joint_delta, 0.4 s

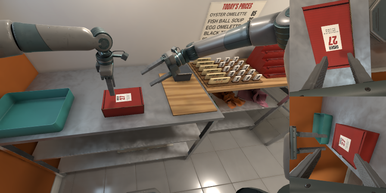R joints 112 33 -142 85 -165 -50 -23, 658 -96 1019, -7 86 -50, 5 -50 -87, 90. L joints 105 24 -107 95 100 -78 -21, 631 96 988, 4 2 -100, -100 0 -4, 54. Torso joints 703. Base. Head -7 46. Camera 136 -11 1429, 69 -9 -72, -13 -99 0

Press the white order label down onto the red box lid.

R502501498496500493501500 L514550507532508480482542 B500500500
